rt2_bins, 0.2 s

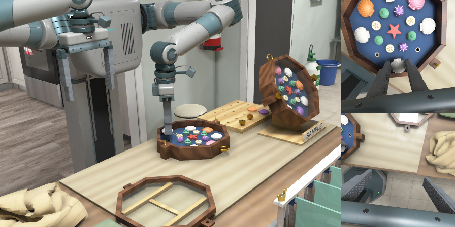R 463 -381 266, 0 0 -100, 0 -100 0, 128. L 496 -116 72, -1 0 -100, 72 -69 -1, 37. Base. Camera 1359 -962 566, -66 66 -34, 72 69 -5

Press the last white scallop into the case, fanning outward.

0 128 128 128 128 128 128 0 128 128 128 128 128 128 201 128 128 128
